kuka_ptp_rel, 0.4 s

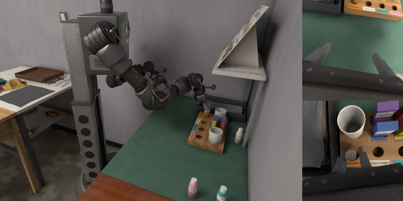R joints 34 -4 -48 75 27 -87 32, 621 -36 83, 45 -10 -89, -22 -97 0, 30. L joints -13 2 -35 136 40 -81 -41, 374 87 123, 55 -35 -75, -53 -85 0, 110. Torso joints 798. Base. Camera 287 -1082 668, -1 89 -45, 100 1 1

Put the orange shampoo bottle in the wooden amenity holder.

R: PTP_REL {A1 -0.38, A2 -0.13, A3 0.20, A4 -0.66, A5 -0.13, A6 0.93, A7 0.01}
R: GRIP(25.2)
